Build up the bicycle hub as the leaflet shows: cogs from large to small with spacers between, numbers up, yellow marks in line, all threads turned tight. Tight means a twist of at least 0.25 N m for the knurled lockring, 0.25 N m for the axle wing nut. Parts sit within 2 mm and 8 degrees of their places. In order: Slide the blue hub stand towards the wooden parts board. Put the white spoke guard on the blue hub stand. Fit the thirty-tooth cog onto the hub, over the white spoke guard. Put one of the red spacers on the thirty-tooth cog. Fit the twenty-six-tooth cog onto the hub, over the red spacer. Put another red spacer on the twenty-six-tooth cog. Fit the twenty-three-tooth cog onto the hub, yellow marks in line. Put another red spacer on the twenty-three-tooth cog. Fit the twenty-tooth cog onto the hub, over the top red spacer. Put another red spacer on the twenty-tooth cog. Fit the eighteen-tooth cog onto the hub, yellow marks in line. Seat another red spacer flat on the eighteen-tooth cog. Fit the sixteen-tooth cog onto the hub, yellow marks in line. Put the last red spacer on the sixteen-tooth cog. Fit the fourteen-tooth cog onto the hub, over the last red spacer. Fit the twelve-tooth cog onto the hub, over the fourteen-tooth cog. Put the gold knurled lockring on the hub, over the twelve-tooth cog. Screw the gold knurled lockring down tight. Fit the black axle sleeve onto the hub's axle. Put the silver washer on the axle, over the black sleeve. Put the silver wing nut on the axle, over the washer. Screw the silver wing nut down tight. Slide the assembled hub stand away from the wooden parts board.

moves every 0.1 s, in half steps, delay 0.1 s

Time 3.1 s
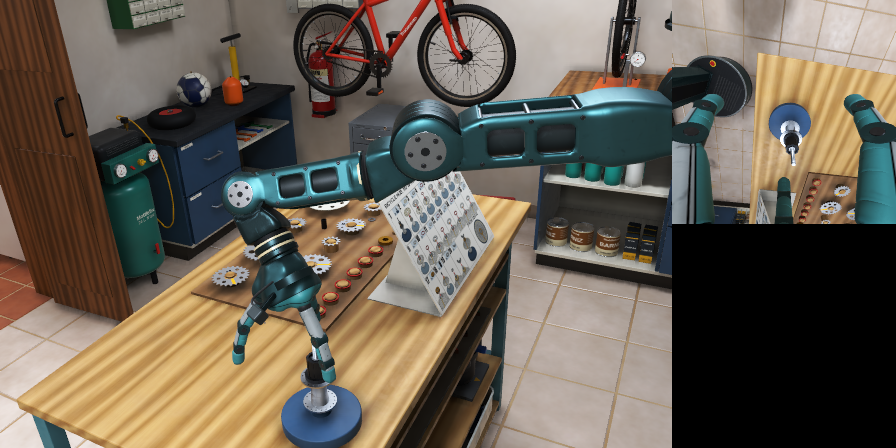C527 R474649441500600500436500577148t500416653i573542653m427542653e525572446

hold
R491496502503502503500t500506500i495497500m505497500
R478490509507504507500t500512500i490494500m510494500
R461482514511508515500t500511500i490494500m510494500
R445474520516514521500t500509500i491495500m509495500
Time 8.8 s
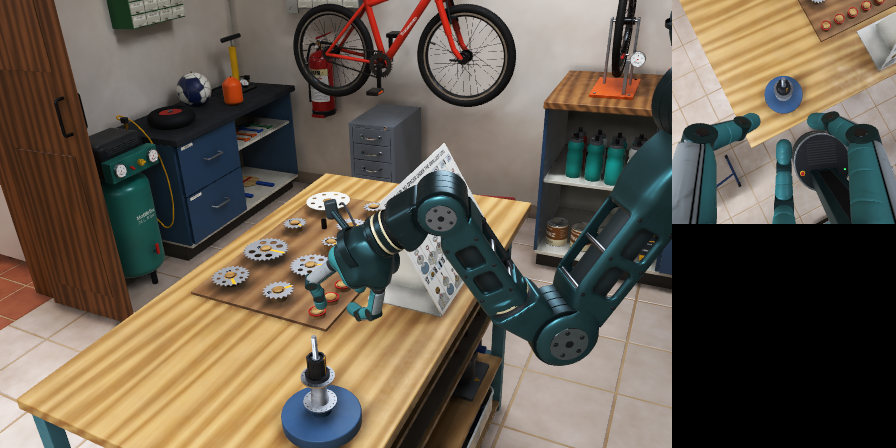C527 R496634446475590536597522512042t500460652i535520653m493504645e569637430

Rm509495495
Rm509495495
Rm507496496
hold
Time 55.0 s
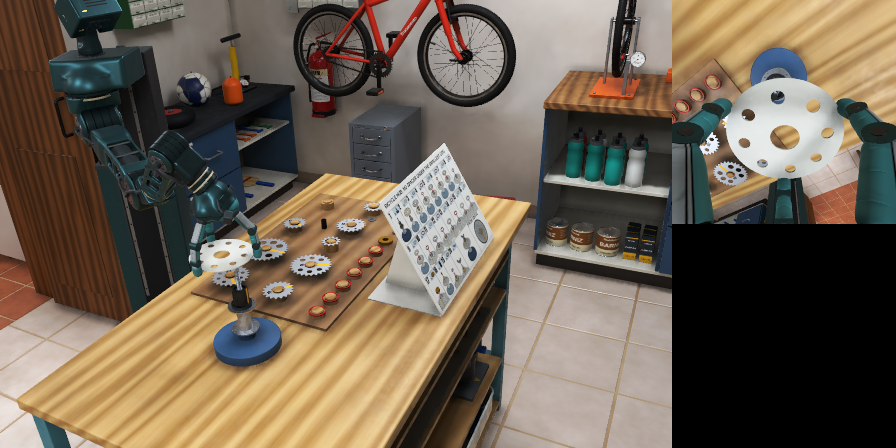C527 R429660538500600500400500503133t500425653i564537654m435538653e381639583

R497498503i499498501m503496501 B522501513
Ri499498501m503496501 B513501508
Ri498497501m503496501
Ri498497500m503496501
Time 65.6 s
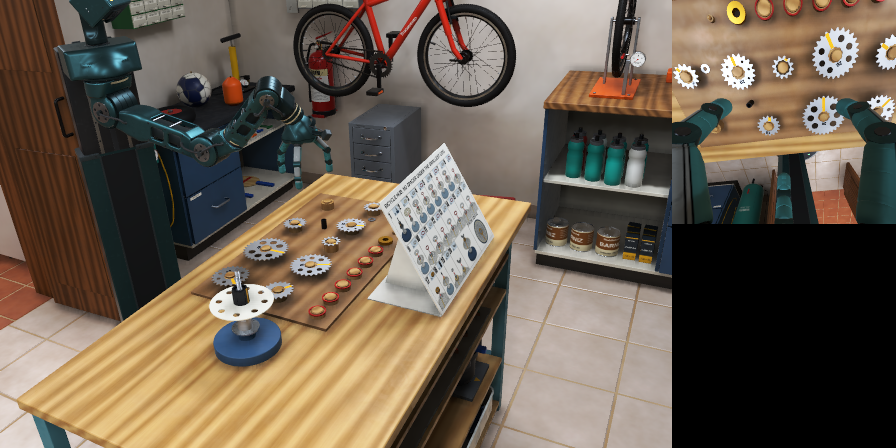C527 R467659641500600500409500459133t500425652i565537652m435537653e404642657

hold
hold
R489512494500506500500 B500500500
R477530483500512500500
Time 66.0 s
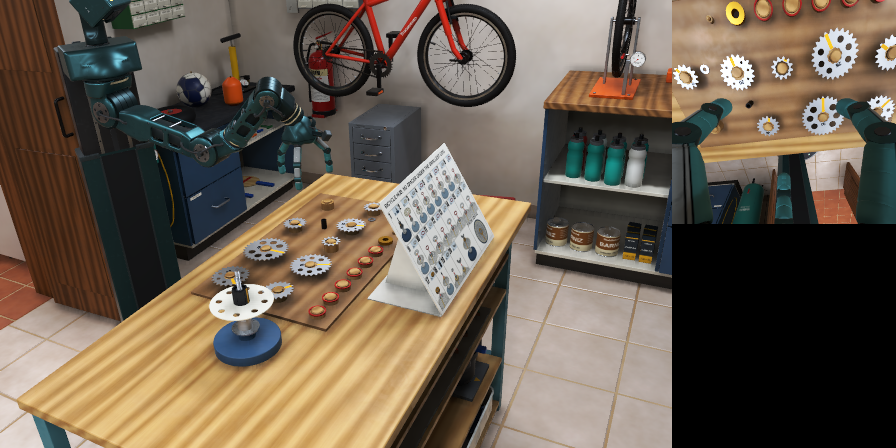C527 R467659641500600500409500459133t500425652i565537652m435537653e404642657

R461548474500518502500
R449560470500524502500
R440568469500528500500
R439570471500530500500
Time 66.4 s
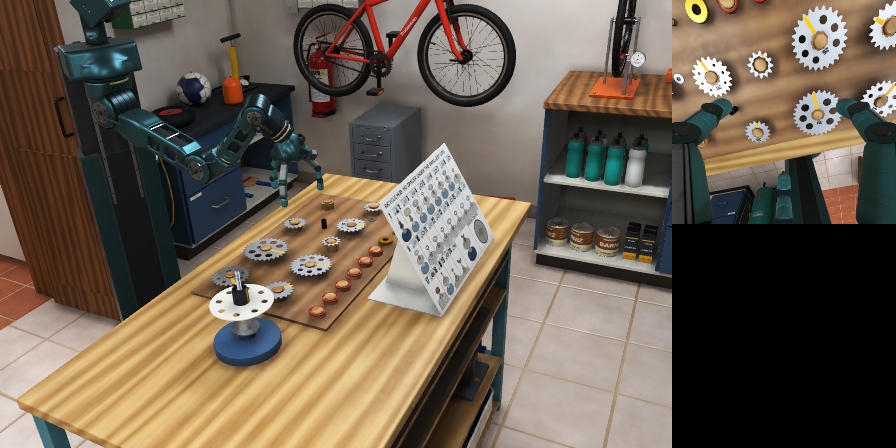C527 R458670635500600500403500474133t500425652i565537652m435537653e399653655

R439570471500530500500
R439570471500528502500
R439570475500528502500
R442570479500528500500
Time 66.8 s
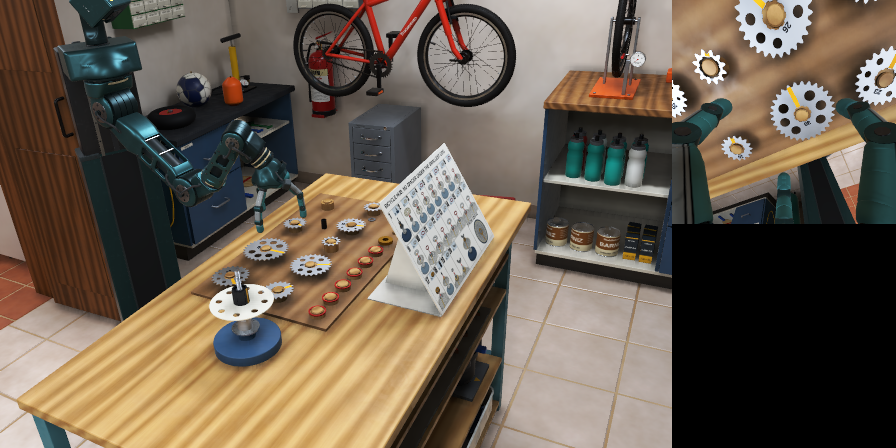C527 R446683630500600500400500493133t500425652i565537652m435537653e388670656

R459564486498518500500
R478552491498510502500
R491530497
R500510500500500500500
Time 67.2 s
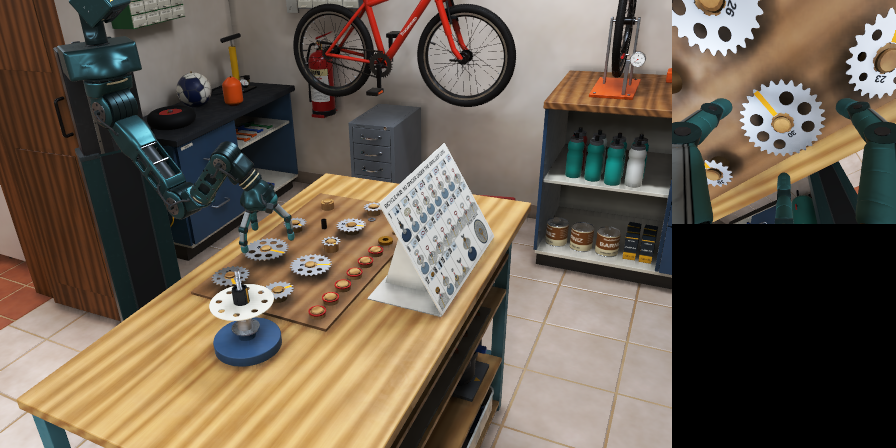C527 R437697626500600500400500509133t500425652i565537652m435537653e378681658

R500502500
hold
hold
hold
hold
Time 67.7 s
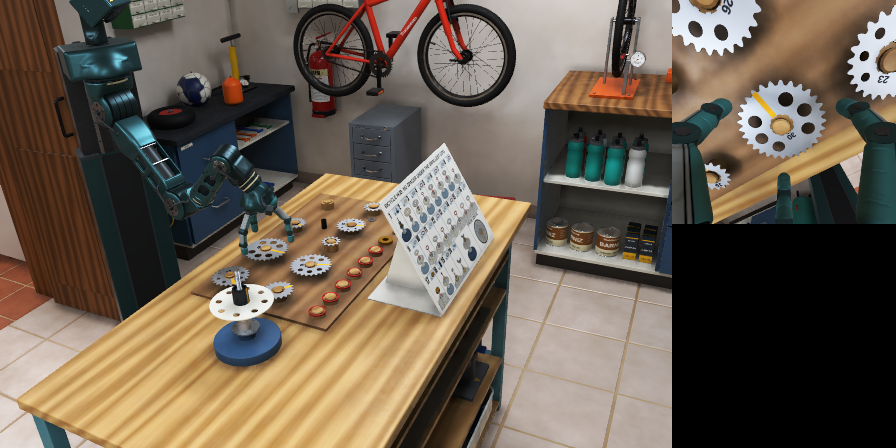C527 R437698626500600500400500508133t500425652i565537652m435537653e378681659

hold
R502506502500490500500
R503512504500480500500
R503520504500474500500
R503524504500470500500
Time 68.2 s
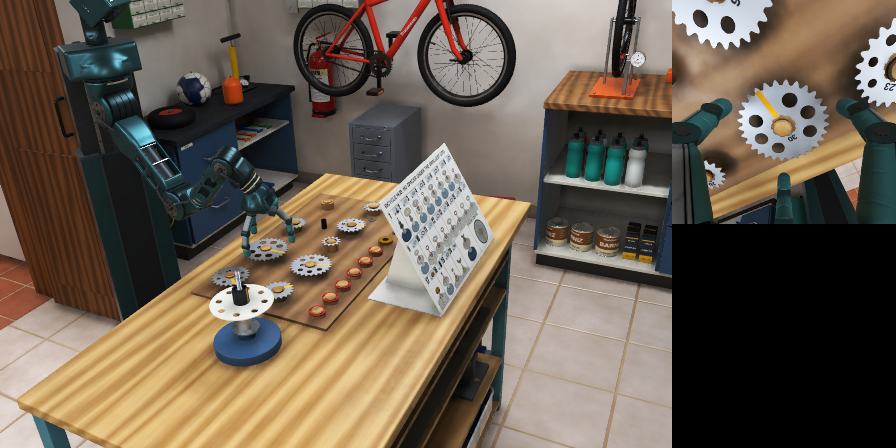C527 R437699627500600500400500501133t500425652i565537652m435537653e377682659

R500528502502478500500
R500526502502488500500
R500516502500496500500
hold
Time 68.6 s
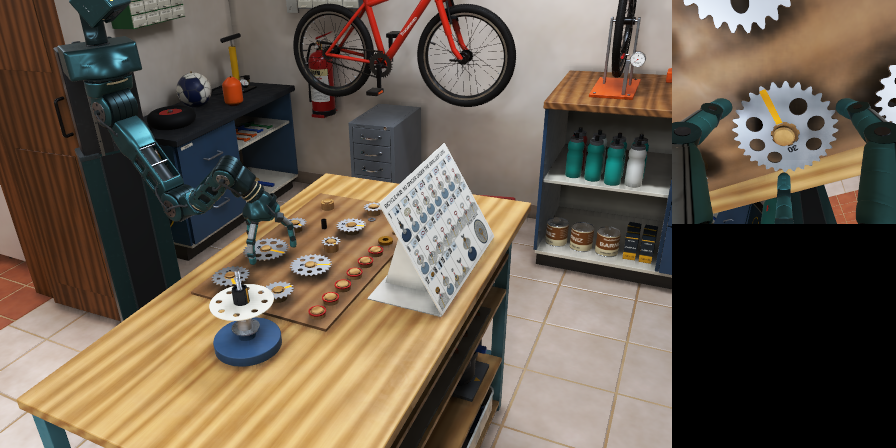C527 R438705628500600500401500485133t500425652i565537652m435537653e376683658

hold
hold
R500500498500498500500t500506500i495497500m504498499
Rt500511500i490494500m508495499
R500500500500498500500t500507500i498499500m502499500
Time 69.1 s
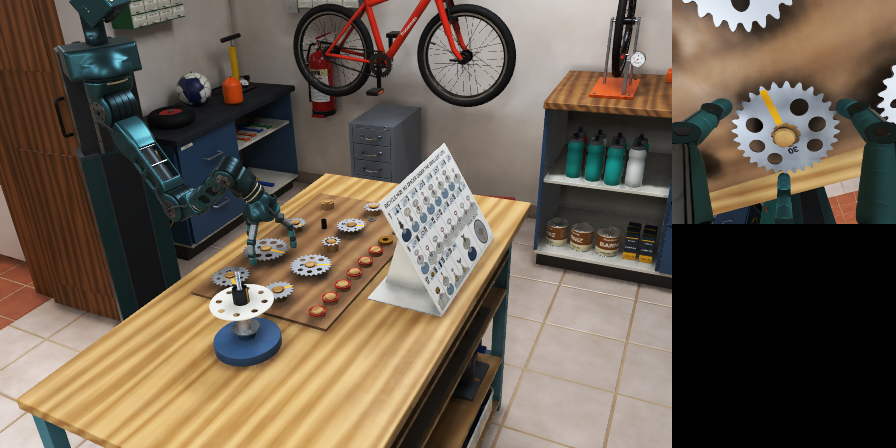C527 R438706628500600500401500485132t500426652i565537652m436537653e376683659

R500500502500498500500t500502501i496498501m503498501
R500500500500498500500
Rt500502501i495497501m504498501
hold
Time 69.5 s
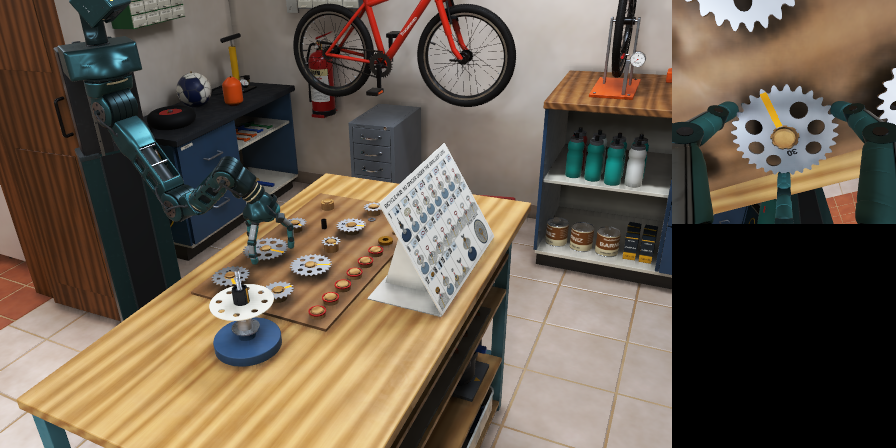C527 R438706627500600500402500483119t500433653i559534653m441534653e376683659

Rm504498500
Ri496498500
hold
Rt500502500
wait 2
R500498502
R500496502
R500488502
R500478498
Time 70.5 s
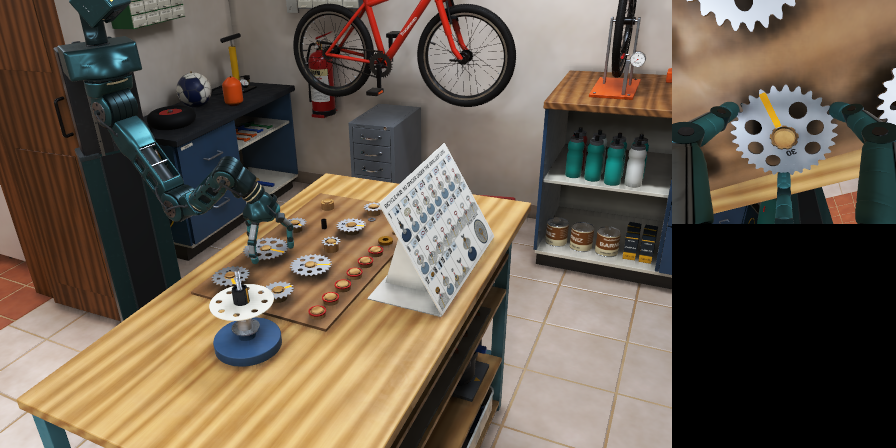C527 R438706628500600500402500483117t500434653i558533653m441534653e376683659

R499458492
R497438480
R490436451500498500500
R482444424500496500500m504498501
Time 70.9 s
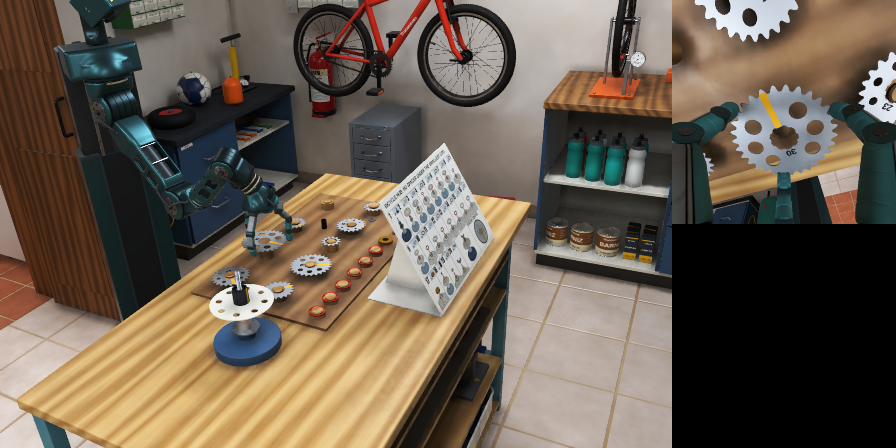C527 R437697626500600500402500483117t500434653i558533653m441534653e378679655

R476450413502494500500
R470452412500494500500
R466452412500496500500
R463452417500496500500
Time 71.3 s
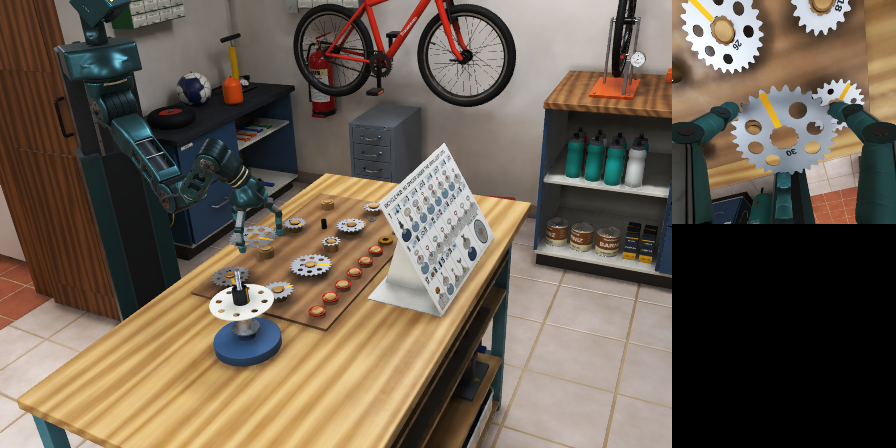C527 R433686608500600500402500479117t500434653i558533653m441534653e379668643

R459452417498496500500
R457454418498496500500
R453454418500496500500
R449454421500496500500
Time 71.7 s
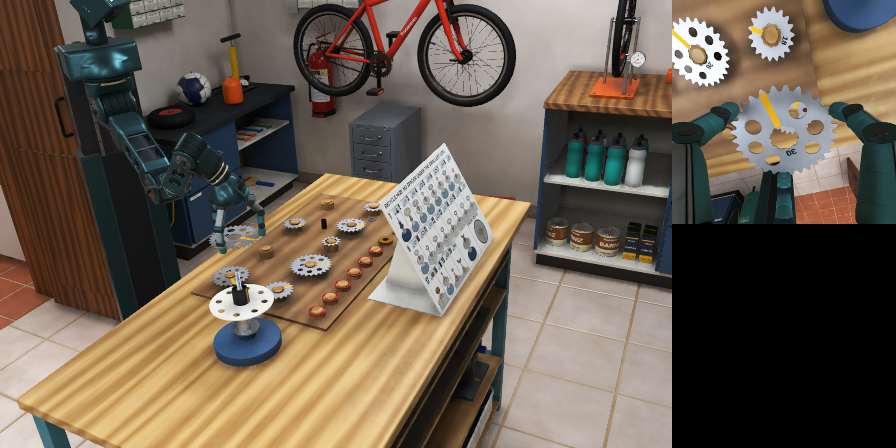C527 R425677592500600500403500476117t500434653i558533653m441534653e375655630

R443454424498496500500
R442454428498496500500
R443458432500496500500
R446462440500496500500
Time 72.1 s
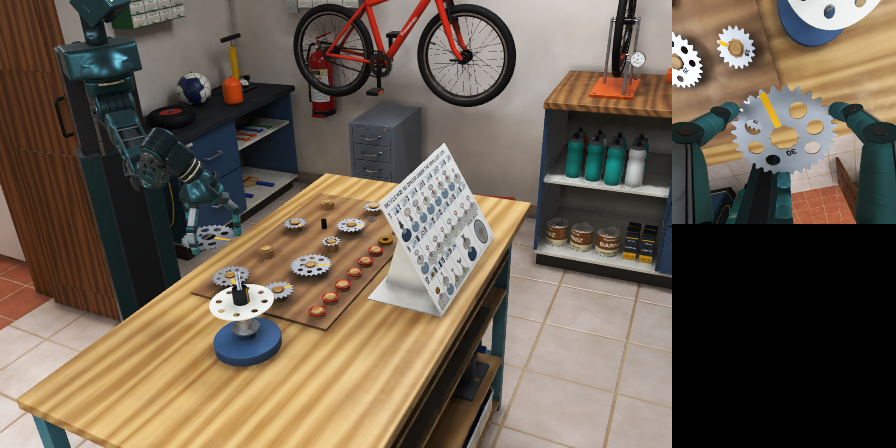C527 R412666573500600500404500473117t500434653i558533653m441534653e369640620

R459472456
R474482474498498498500
R488492490
hold
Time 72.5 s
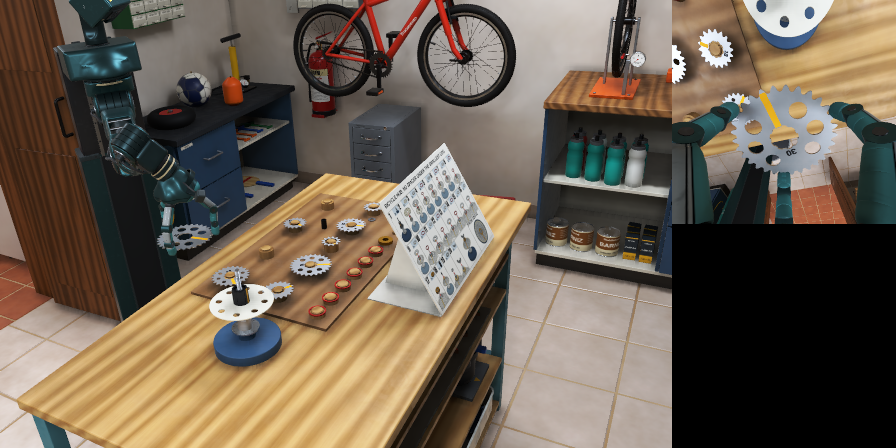C527 R403660563500600500404500471117t500434653i558533653m441534653e363628615

hold
B501500500
B509500500
B520500500
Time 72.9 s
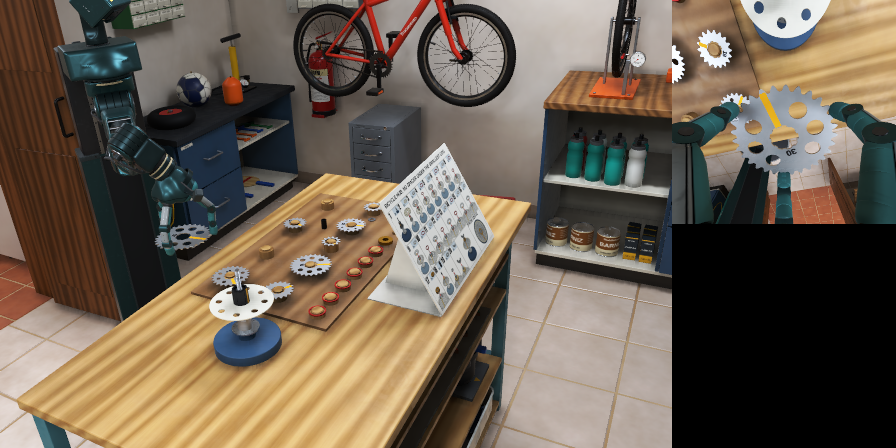C527 R403660563500600500404500470117t500434653i558533653m441534653e362628614

R503502495 B525500500
R505506491502500502500i496499501 B518500501
Ri496499501
Ri496499501 B501500500
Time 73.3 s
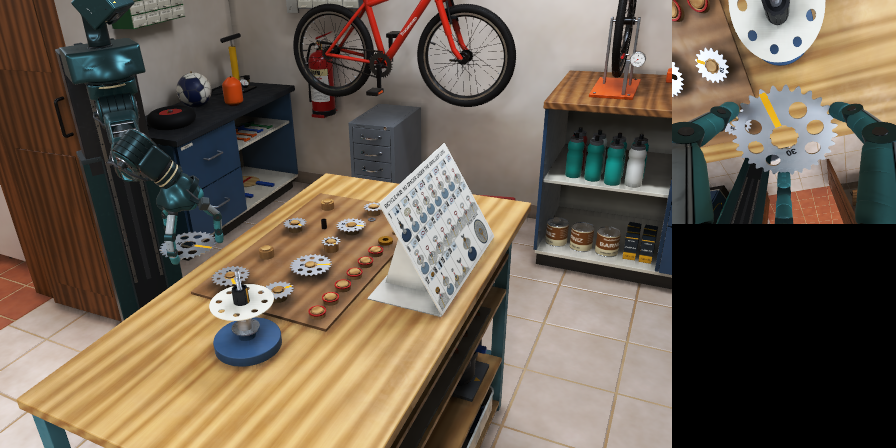C527 R408661554500600501405500470117t500434653i558533653m441534653e367627607

Ri496498501 B501500500
Ri496499500 B503500500
Ri496499500 B504500500
Ri496499500 B505500499
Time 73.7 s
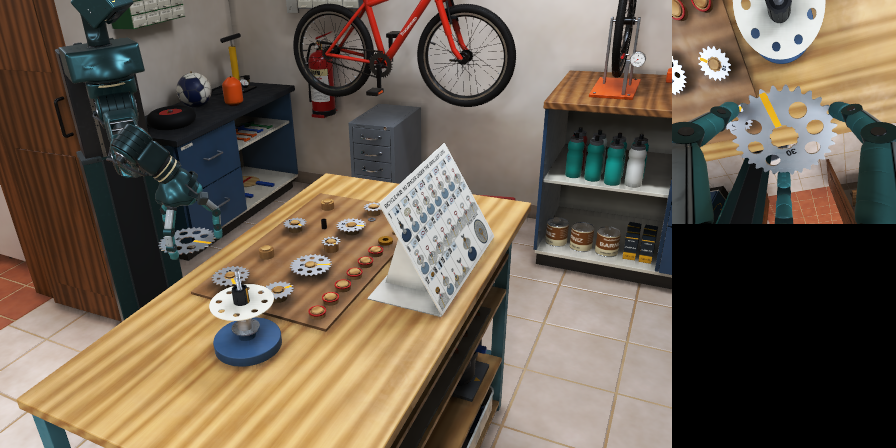C527 R407659556500600499405500470117t500434653i558533653m441534653e367627606

B506500500
B507500500
B508500500
Ri496499501 B508500500
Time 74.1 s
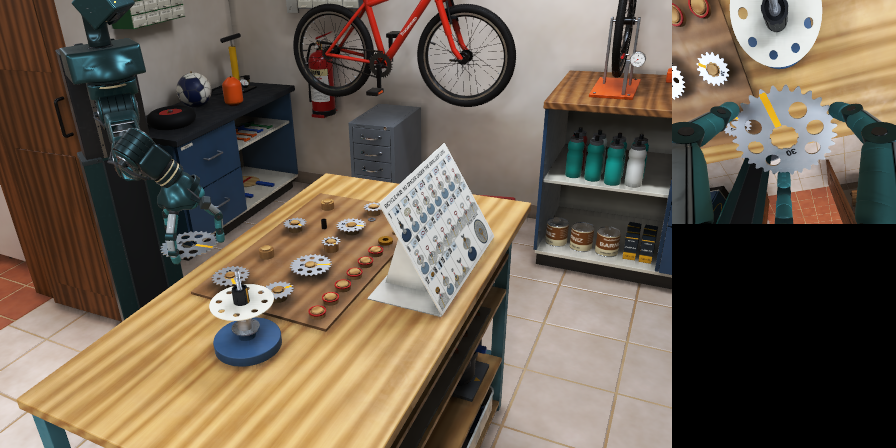C527 R408660553500600500405500470117t500434653i558533653m441534653e368627604

Ri496499501 B509500500
Ri496499501 B510500500
R500498502i496499500 B510500500
Ri496499500 B510500500
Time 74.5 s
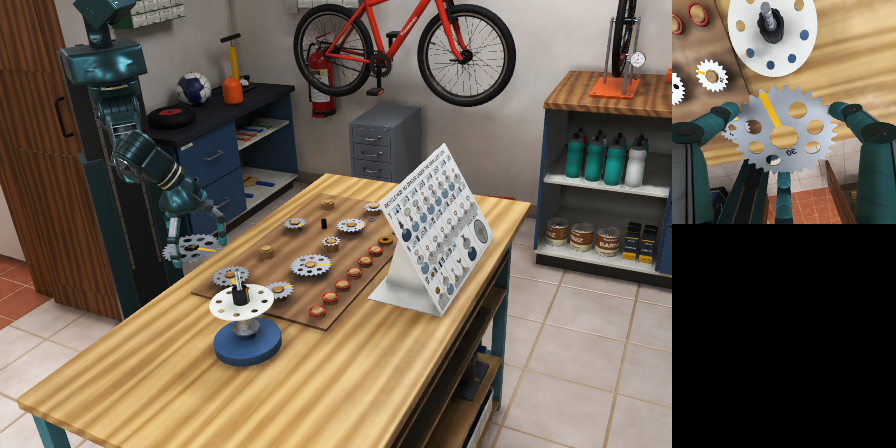C527 R411660549500600500404500470117t500434653i558533653m441534653e370627601

Ri496499500 B510500500
Ri496499500 B511500500
Ri496499500 B511500500
Ri496499501 B511500500
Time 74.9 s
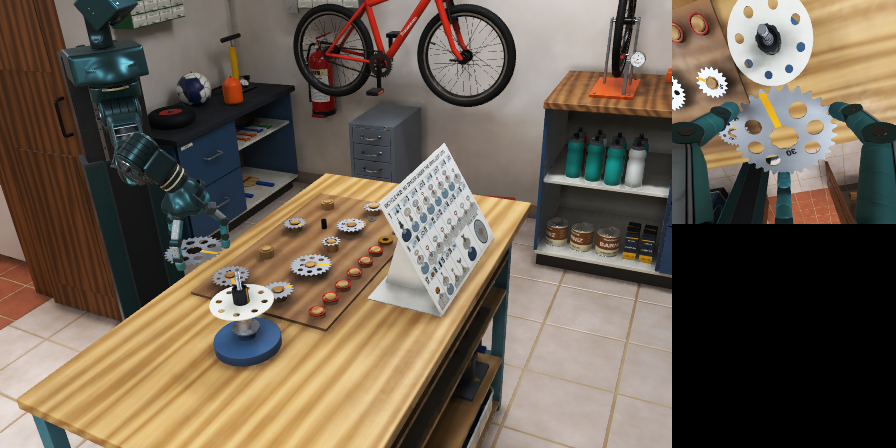C527 R413660545500600500404500470117t500434653i557533653m441534653e372627597

Ri496499501 B510500500
Ri496499501 B510500500
Ri496499500 B510500500
Ri496499500 B510500500
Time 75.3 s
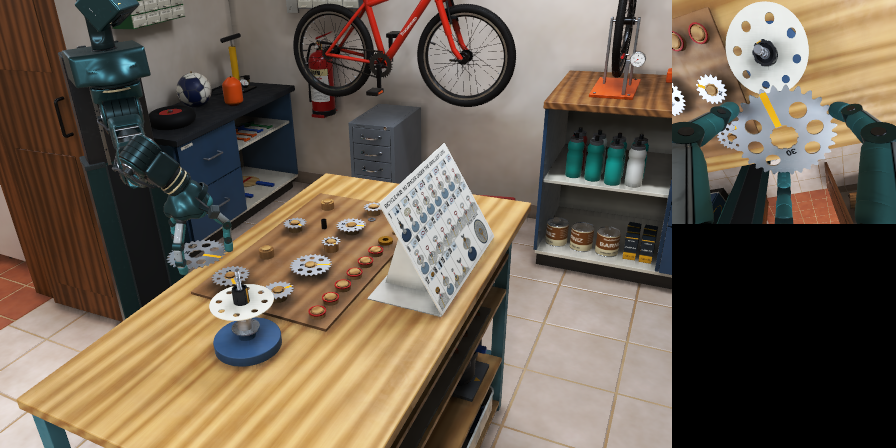C527 R415660542500600500404500470117t500434653i558533653m441534653e375627593

Ri496499500 B509500500
Ri496499500 B508500500
Ri496499501 B508500500
Ri496499501 B507500500
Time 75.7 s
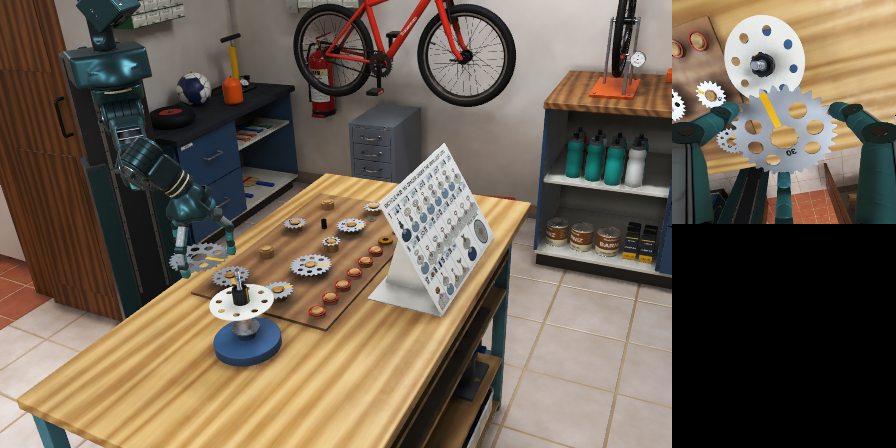C527 R417660538500600500404500470117t500434653i557533653m441534653e377627590

Ri496499501 B506500500
Ri496499500 B505500500
Ri496499500 B504500500
Ri496499500 B503500500
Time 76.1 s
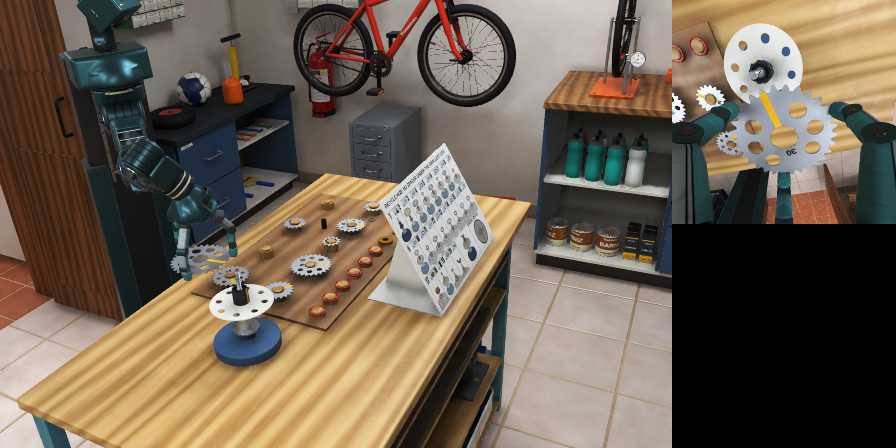C527 R418660535500600500404500470117t500434653i558533653m441534653e378627587

Ri496499500
Ri496499500
Ri496499501
Ri496499501 B501500500
Ri496499501
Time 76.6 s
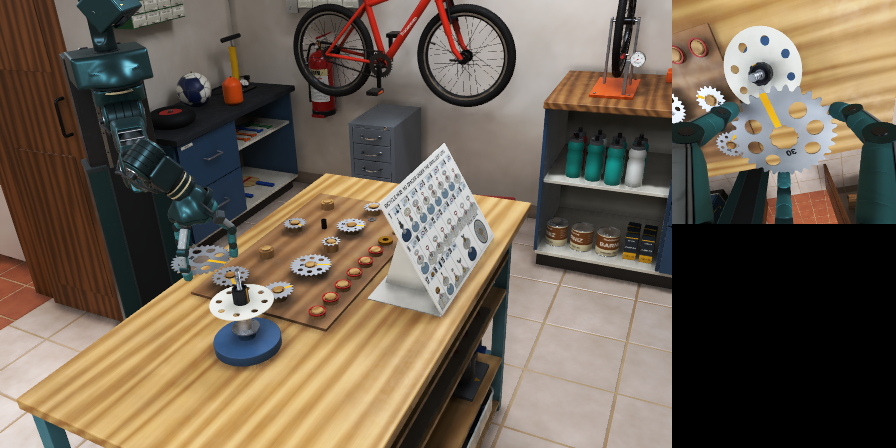C527 R419660535500600500405500470117t500434653i558533653m441534653e378627586

Ri496499500 B502500500
Ri496499500
Ri496499500 B502500500
Ri496499500 B503500500
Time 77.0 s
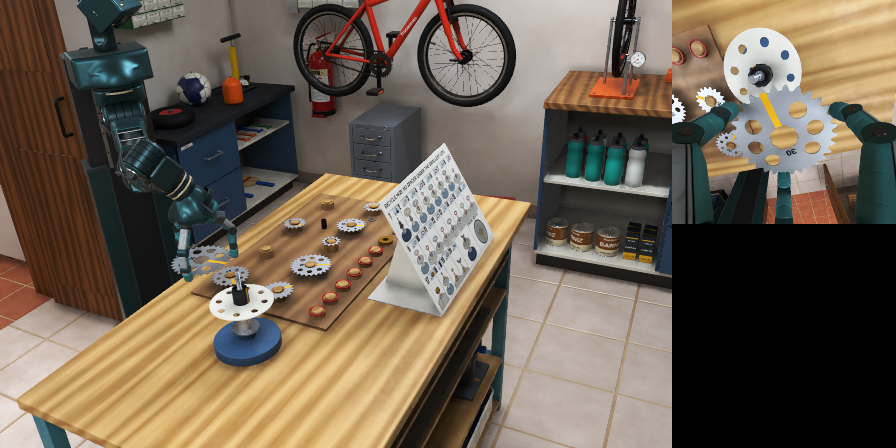C527 R419660534500600500405500470117t500434653i558533653m441534653e379627586

Ri496499501 B504500500
Ri496499501 B504500500
Ri496499501 B504500500
Ri496499500 B504500500
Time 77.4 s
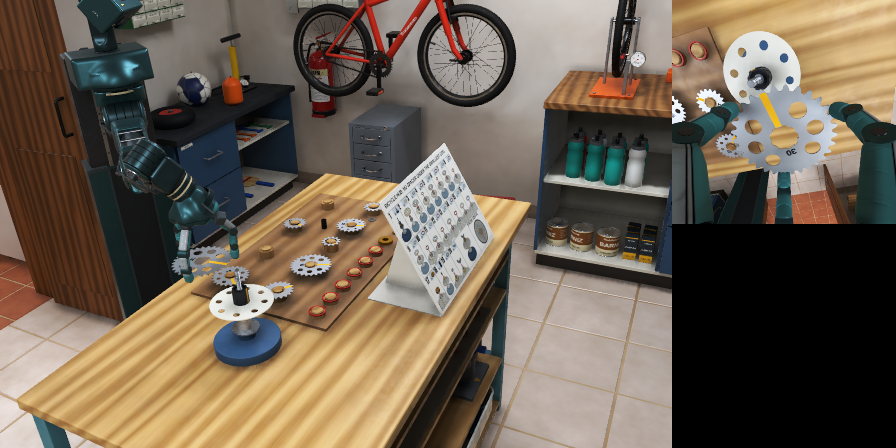C527 R420660533500600500404500470117t500434653i558533653m441534653e379627585

Ri496499500 B504500500
Ri496499500 B504500500
Ri496499500 B505500500
Ri496499501 B505500500
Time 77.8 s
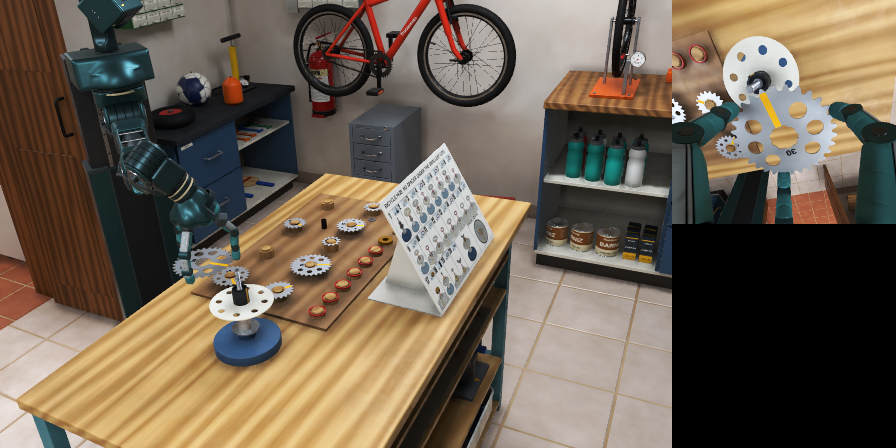C527 R420660532500600500404500470117t500434653i558533653m441534653e380627583

Ri496499501 B505500500
Ri496499501 B506500501
Ri496499500 B506500501
Ri496499500 B505500500
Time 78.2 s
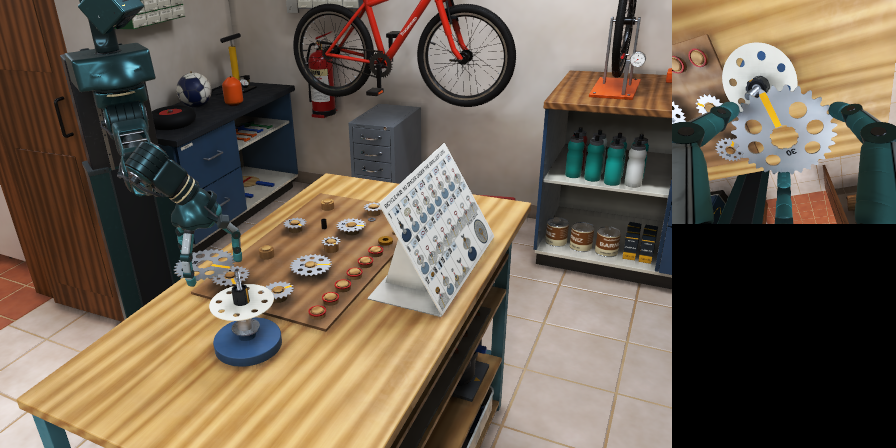C527 R421660530500600500405500470117t500434653i558533653m441534653e382627581

Ri496499500 B505500500
Ri496500500 B506500500
Ri496500500 B506500500
Ri496500501 B505500500
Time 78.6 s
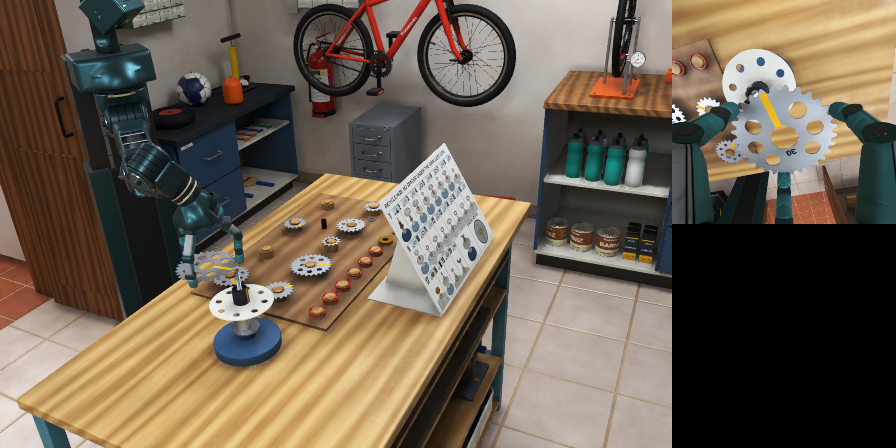C527 R423660528500600500405500470117t500434653i558533653m441534653e383627579

Ri496500501 B504500500
Ri496499501 B504500500
Ri496499500 B505500500
Ri496499500 B505500500
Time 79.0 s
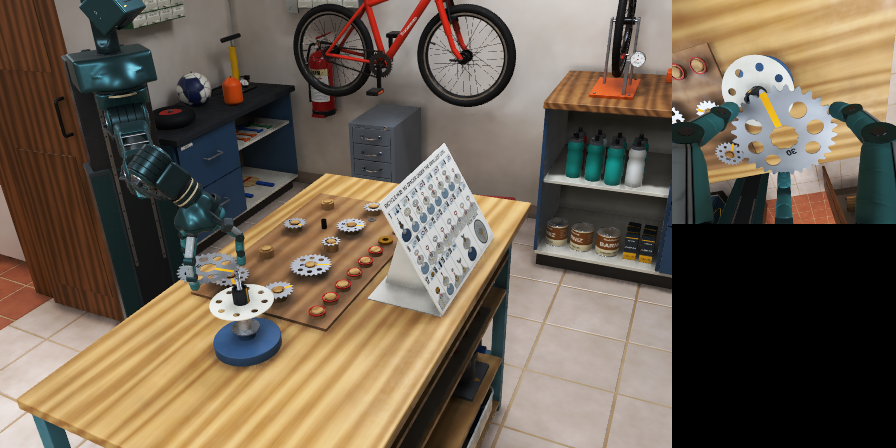C527 R424660526500600500405500470117t500434653i558533653m441534653e384627577

Ri496500500 B504500500
Ri496500500 B503500500
Ri496500500 B503500500
Ri496500501 B503500500
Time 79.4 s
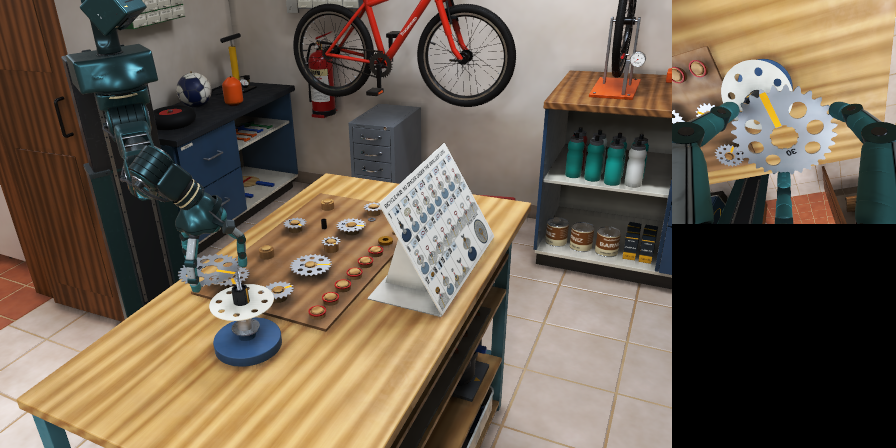C527 R425660524500600500405500470117t500434653i558533653m441534653e385627576

Ri496500501
Ri496500501 B502500500
Ri496499500
Ri496500500
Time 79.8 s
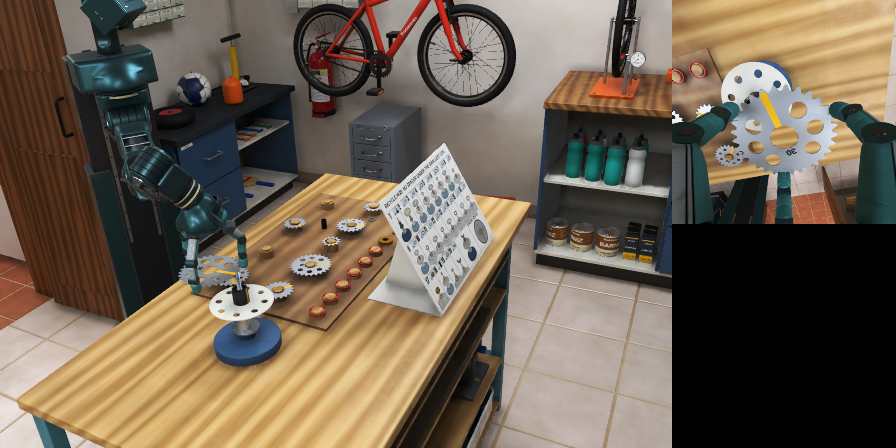C527 R425660523500600500405500470117t500434653i558533653m441534653e385627575

Ri496500500
Ri496500500m505497500 B501500505
Ri496500500 B501500517
Ri496500501 B500500530
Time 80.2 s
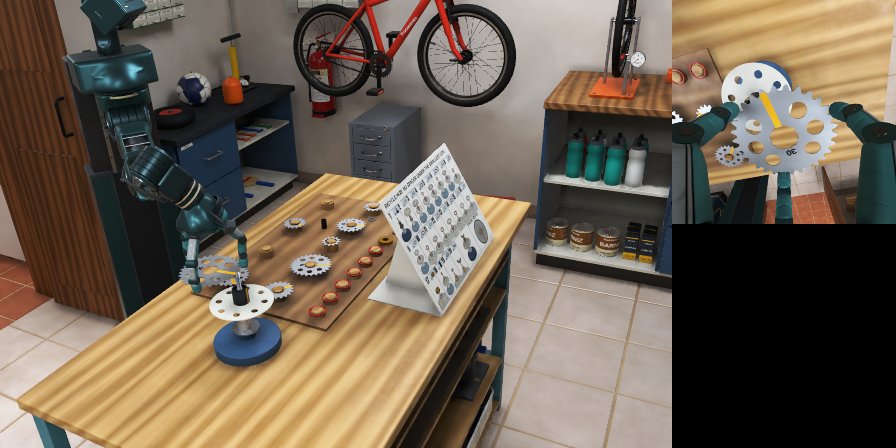C527 R426660524500600500405500470117t500434653i558533653m442534653e386627575

R504500501i496499501m504498501 B499500532
Ri495499501 B500500520
R498498500i495499500
R494498496i496500500
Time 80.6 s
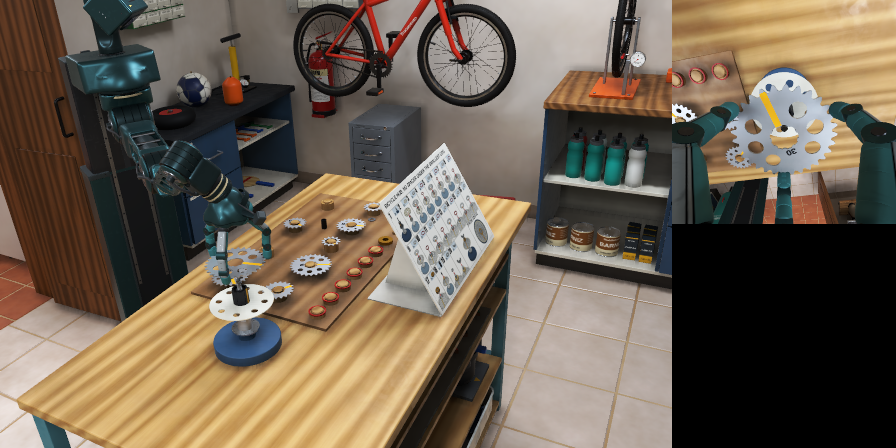C527 R438660531500600500407500462117t500434653i558533653m442534653e393627578

Ri496500500
Ri496500500
Ri496500501
Ri496500501
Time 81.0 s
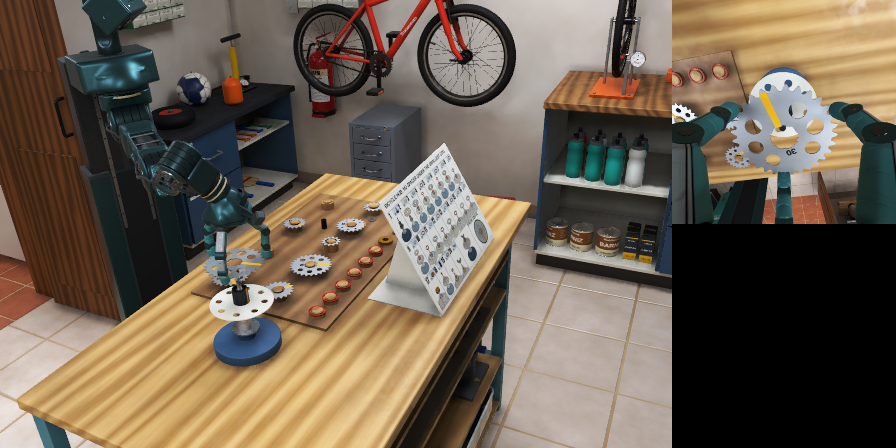C527 R437660530500600500407500463117t500434653i558533653m442534653e393627578

Ri496500501
Ri496499500
Ri496499500
Ri496500500 E499500
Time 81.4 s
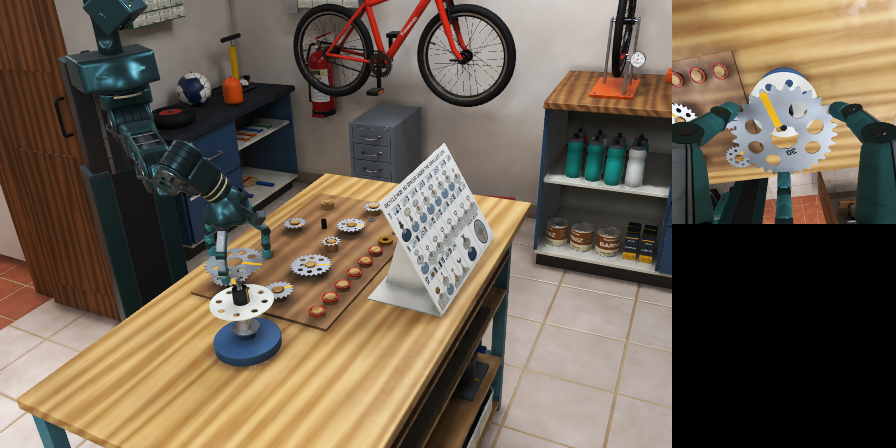C527 R437660530500600500407500463117t500434653i558533653m442534653e393627578

Ri496500500 E487500
Ri496500500 E462500
Ri496500500 E434500
Ri496500501 E418500
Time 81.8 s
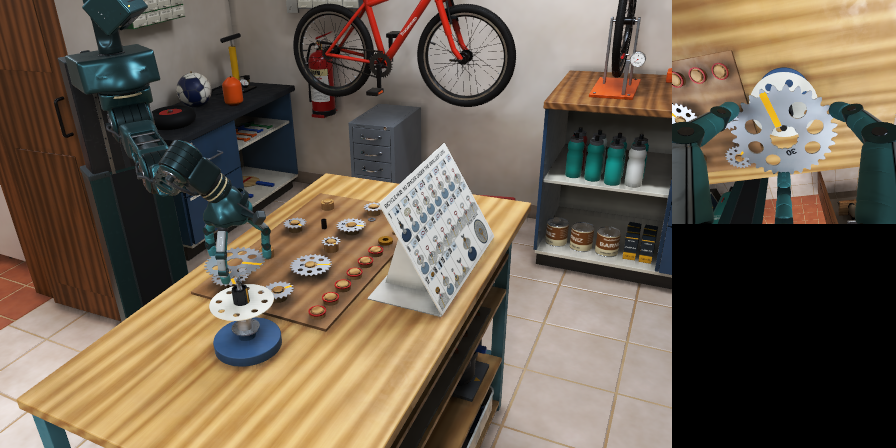C527 R437660530500600500407500463117t500434653i558533653m442534653e393627578

Ri496500501 E424500
Ri496500501 E450500
Ri496499500
Ri496499500
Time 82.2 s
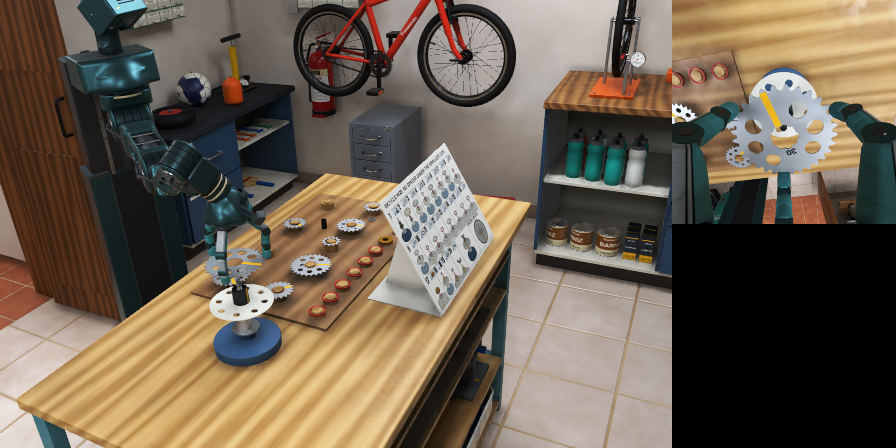C527 R437660530500600500407500463117t500434653i558533653m442534653e393627578

Ri496500500
Ri496500500
Ri496500500
Ri496500501
Ri496500501
Ri496500501
